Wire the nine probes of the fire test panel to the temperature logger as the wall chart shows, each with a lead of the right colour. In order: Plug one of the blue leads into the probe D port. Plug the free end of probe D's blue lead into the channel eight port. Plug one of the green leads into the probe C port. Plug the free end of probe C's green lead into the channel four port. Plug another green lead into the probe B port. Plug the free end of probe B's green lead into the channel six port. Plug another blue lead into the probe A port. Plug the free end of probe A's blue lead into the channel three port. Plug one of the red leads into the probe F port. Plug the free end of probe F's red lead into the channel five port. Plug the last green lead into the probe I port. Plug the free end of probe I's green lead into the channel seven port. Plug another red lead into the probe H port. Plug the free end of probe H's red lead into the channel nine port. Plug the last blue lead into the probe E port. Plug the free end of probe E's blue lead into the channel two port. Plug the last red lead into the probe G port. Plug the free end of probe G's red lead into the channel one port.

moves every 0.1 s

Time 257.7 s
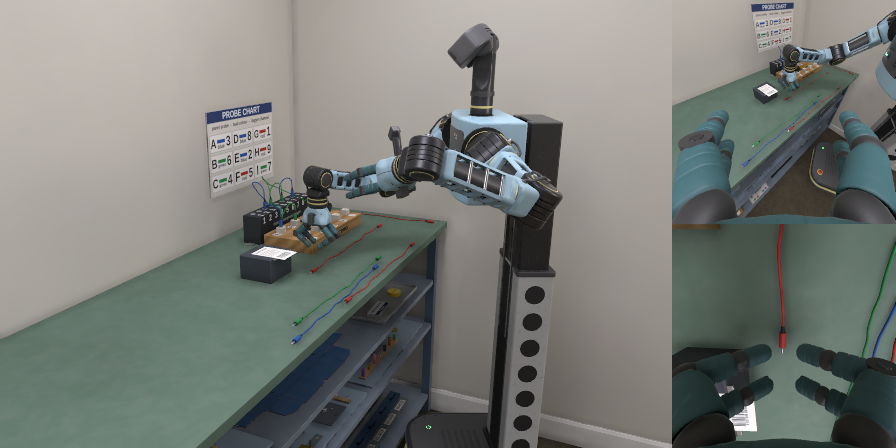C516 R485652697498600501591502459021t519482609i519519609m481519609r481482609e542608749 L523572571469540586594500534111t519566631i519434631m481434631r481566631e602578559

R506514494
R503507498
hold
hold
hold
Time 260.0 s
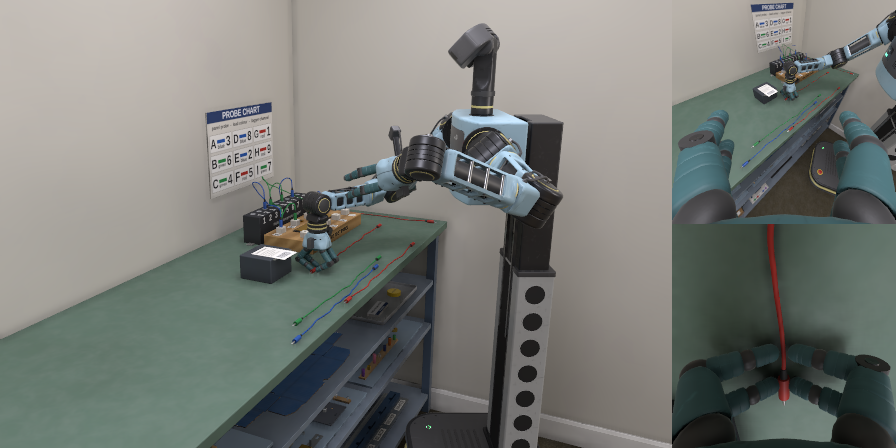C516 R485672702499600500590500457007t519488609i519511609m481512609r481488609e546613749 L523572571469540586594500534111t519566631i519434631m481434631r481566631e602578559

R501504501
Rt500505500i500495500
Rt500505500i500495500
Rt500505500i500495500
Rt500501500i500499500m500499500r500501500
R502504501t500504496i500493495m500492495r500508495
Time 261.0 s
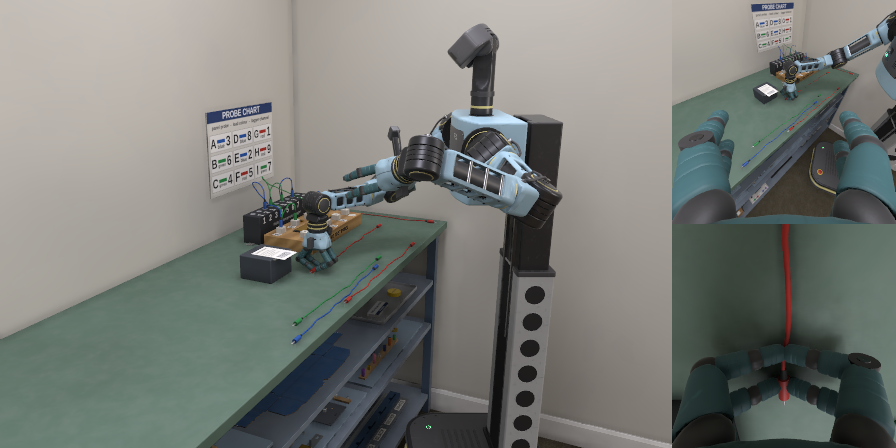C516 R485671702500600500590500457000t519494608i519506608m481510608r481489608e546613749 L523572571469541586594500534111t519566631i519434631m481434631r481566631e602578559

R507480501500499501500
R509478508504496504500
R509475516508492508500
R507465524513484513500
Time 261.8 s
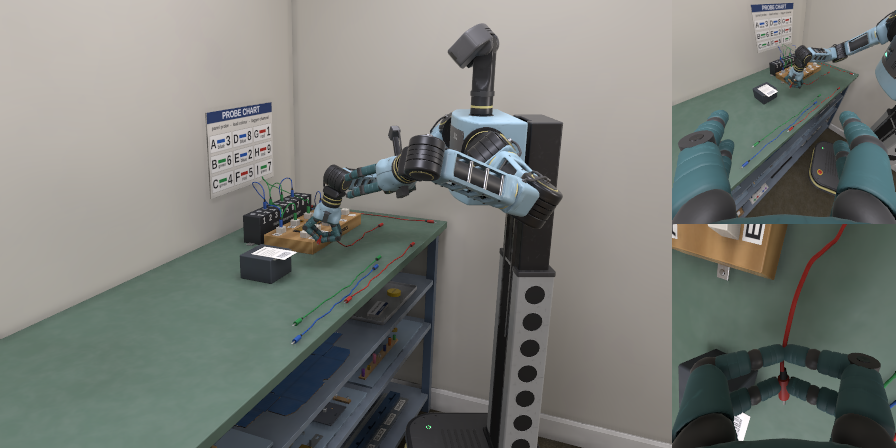C516 R487648714470594519595531493000t519494608i519506608m481510608r481489608e546609766 L523572571469540586594500533111t519566631i519434631m481434631r481566631e602578559

R485461545533472519500
R481470553537478519500
R480477560540482519500
R482484565542485519500
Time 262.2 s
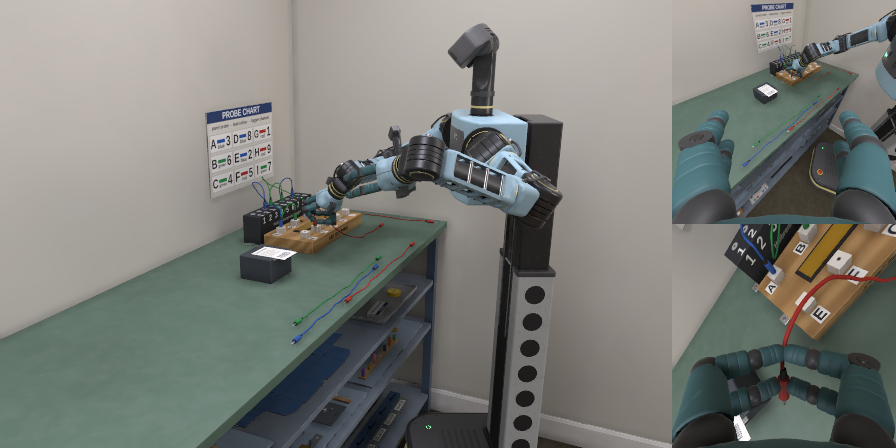C516 R480636731442571540581546536000t519494608i519506608m481510608r481489608e546600777 L523572571469540586594500534111t519566631i519434631m481434631r481566631e602578559

R486490568543487517500
R492496569544487515500
R498500568544486512500
R506506564543486508500
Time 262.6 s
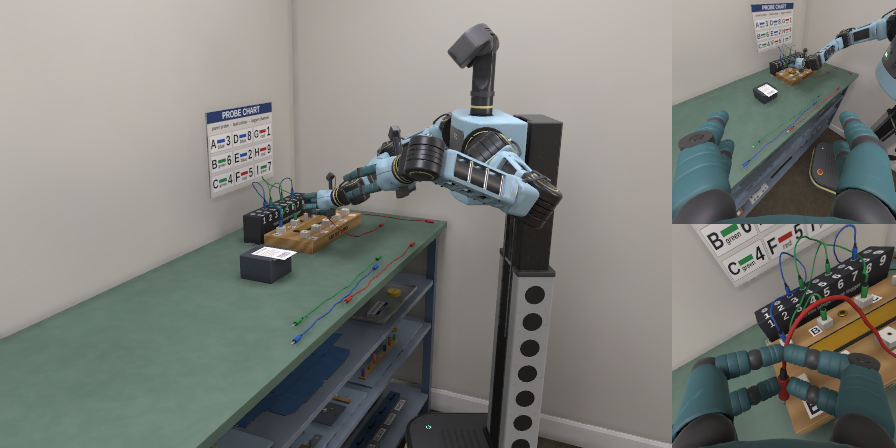C516 R475633754424534556565533569000t519494608i519506608m481510608r481489608e552594789 L523572571469540586594500534111t519566631i519434631m481434631r481566631e602578559

R511510558540486505500
R513515544532488502500
R512517530523491501500
R508513516512495500500
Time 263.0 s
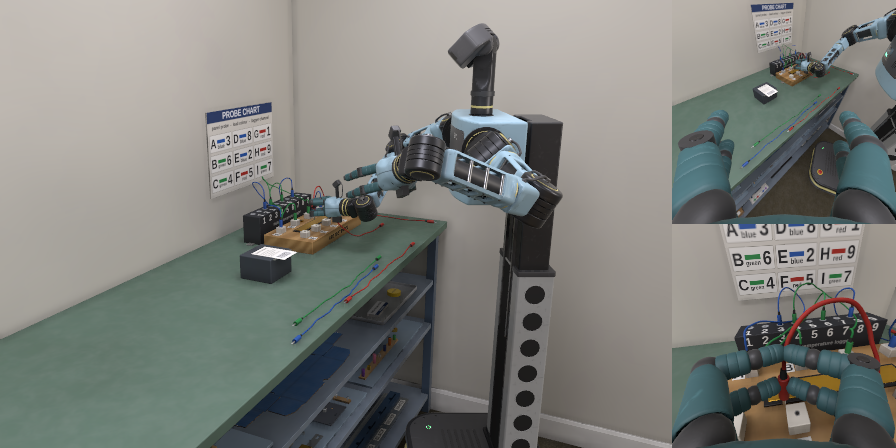C516 R478637770415508552552504585000t519494608i519506608m481510608r481489608e559592797 L523572571469540586594500534111t519566631i519434631m481434631r481566631e602578559

hold
hold
hold
hold
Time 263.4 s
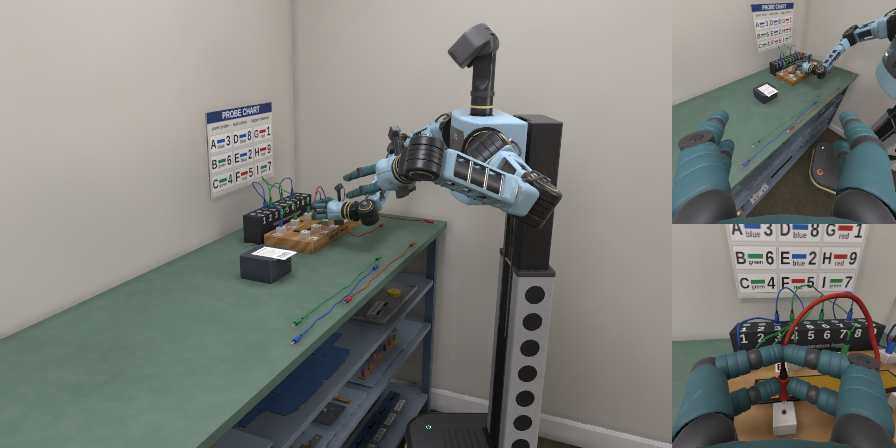C516 R479638771414506551551500586000t519495608i519506608m481510608r481489608e560592797 L523572571469540586594500534111t519566631i519434631m481434631r481566631e602578559

R501500501500500500500
R501502501
R501504501500500501500
R501506501
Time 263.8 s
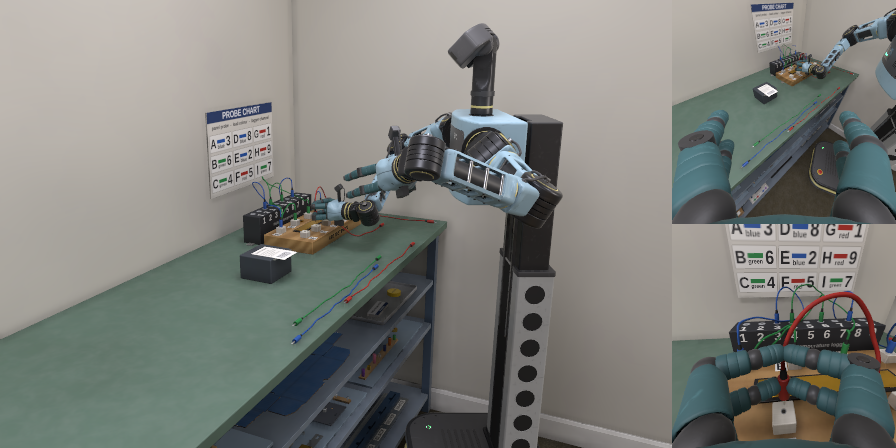C516 R479639772414505551551500586000t519495608i519506608m481510608r481489608e560593797 L523572571469540586594500534111t519566631i519434631m481434631r481566631e602578559

R500507501
R500507501
R501506500
R501506500
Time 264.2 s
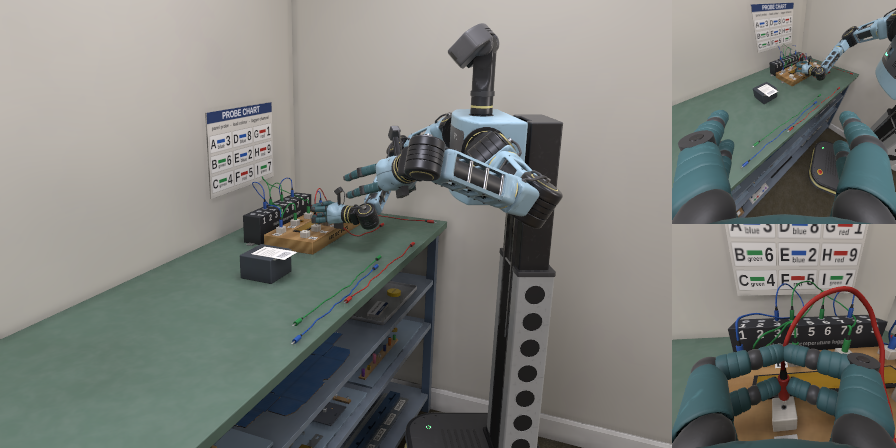C516 R479641772414505551551500586000t519495608i519506608m481510608r481489608e560594796 L523572571469540586594500534111t519566631i519434631m481434631r481566631e602578559

R501506501
R501507501
R501508501
R501509502
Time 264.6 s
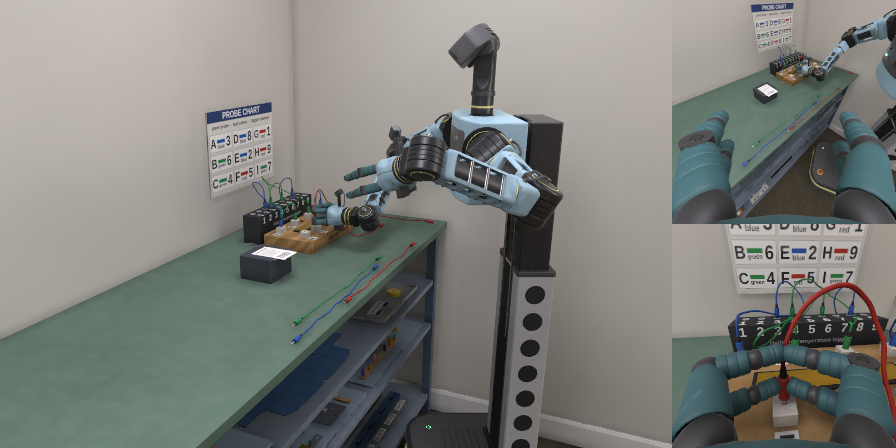C516 R479643771414505551551501586000t519495608i519506608m481510608r481489608e559595795 L523572571469540586594500534111t519566631i519434631m481434631r481566631e602578559

R500510502
R500510502
R500512502
R500511502
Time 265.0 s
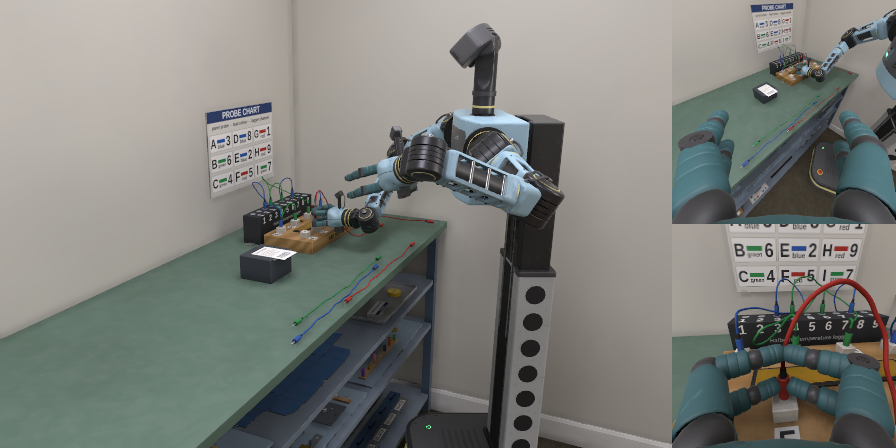C516 R479645771414505551551501586000t519495608i519506608m481510608r481489608e559596795 L524572571469540586594501534111t519566631i519434631m481434631r481566631e602578559

hold
R500505502
R500503502
R499501502
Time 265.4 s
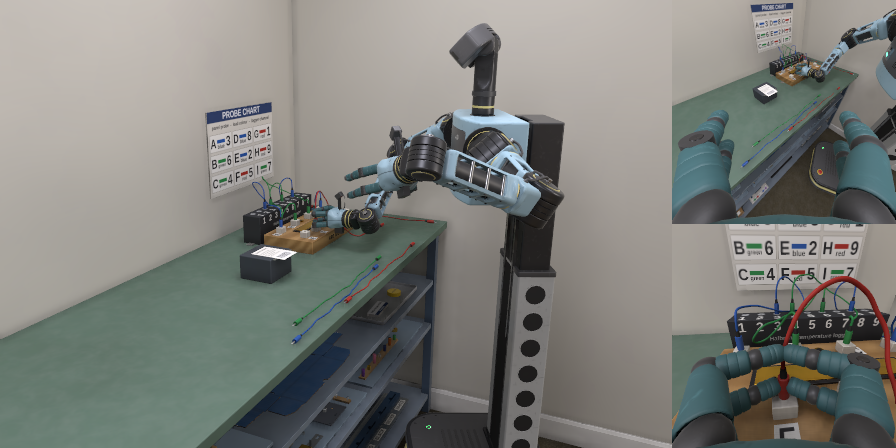C516 R479645771414505551551501586000t519495608i519506608m481510608r481489608e559596794 L523572571469540586594500534111t519566631i519434631m481434631r481566631e602578559

R499499502
R500499502500500501500
R500499502
hold
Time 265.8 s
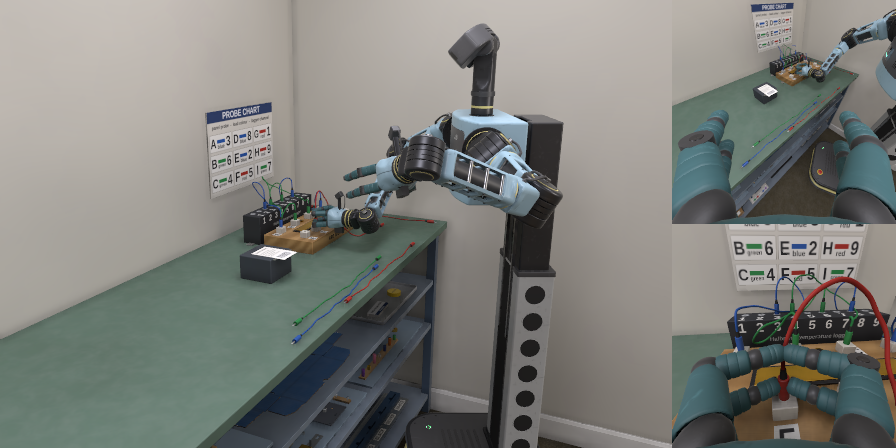C516 R479645771414505551551501586000t519495608i519506608m481510608r481489608e559596795 L523572571469540586594500534111t519566631i519434631m481434631r481566631e602578559

hold
R501500501500500500500
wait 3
Rt500509492i500486488r500515488
R500500501t500504496i500492493m500491493r500510493
R500500502t500494499i500504498m500501498r500499498
Rt500488501i500512501m500508501r500493501
Rt500487501i500514502m500509501r500492501
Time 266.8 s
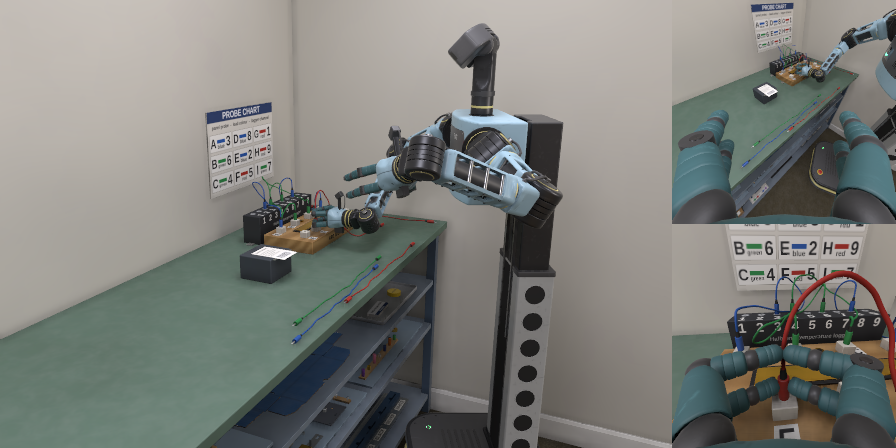C516 R479645771414505550551501586003t519490608i519509607m481512607r481487608e559596795 L523572571469540586594500534111t519566631i519434631m481434631r481566631e602578559

Rt500490502m500509502r500492502
R500500501500500501500t500496500i500505501m500504501r500496501
Rr500499500
R502499500t500501500
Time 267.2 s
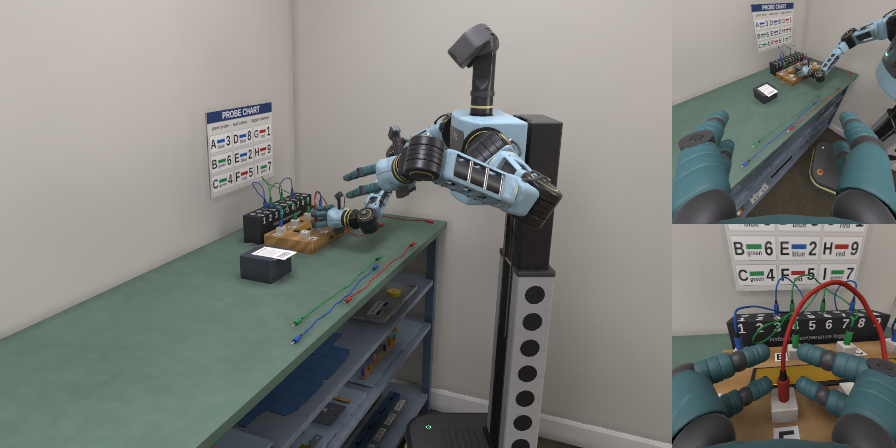C516 R479645772414505551551501586022t519481609i519519609m481519609r481481609e559596795 L523572571469540586594500534111t519566631i519434631m481434631r481566631e602578559

R507497497
R512493494
R514486493
R512478495498501501500
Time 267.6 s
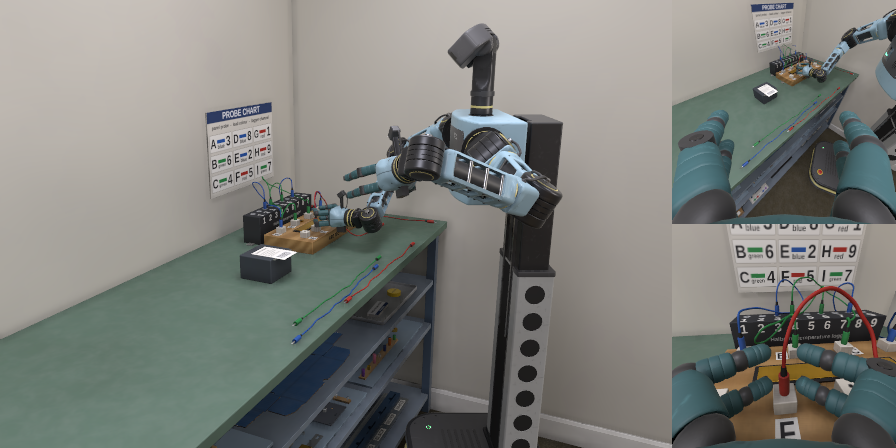C516 R481643770414505550550501586021t519481609i519519609m481519609r481481609e560595796 L523572571469540586594500534111t519566631i519434631m481434631r481566631e602578559

R509465500492504503500
R508455505483507506500
R509452511472512510500
R511456516463516513500
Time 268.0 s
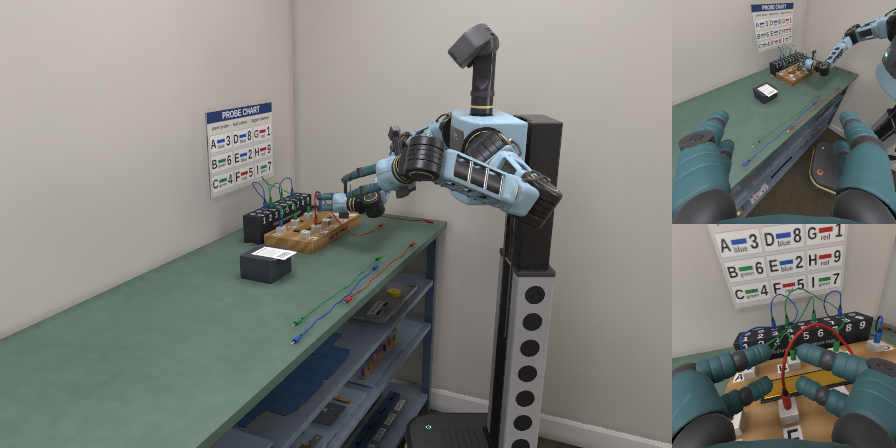C516 R484630771417510555556518581021t519482609i519519609m481519609r481481609e563590800 L523572571469540586594500534111t519566631i519434631m481434631r481566631e602578559

R513465520459519516500
R514473522458521518500
R515482525459524520500
R515488526460525520500
